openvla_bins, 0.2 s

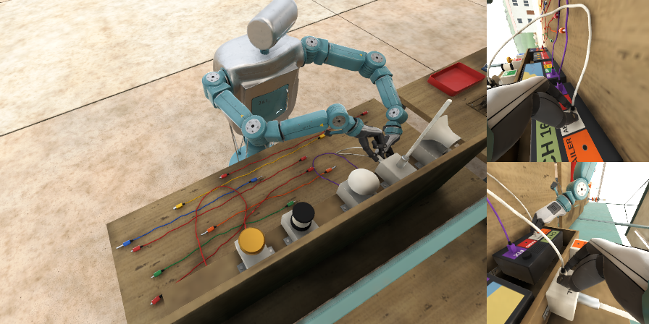R 479 -20 895, 42 90 11, 87 -43 23, 2, tips 16 35 124, 16 59 125, 6 45 63. L 628 22 1083, 39 92 10, 89 -40 20, 1, tips 16 -36 125, 15 -60 126, 6 -45 63. Base. Camera 995, -7 -58 -81

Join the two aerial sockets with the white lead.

129 129 127 128 126 125 0 129 134 123 130 122 123 128 128 128 129 129 127 129 130 132 0 129 122 123 130 134 123 128 128 128 128 128 128
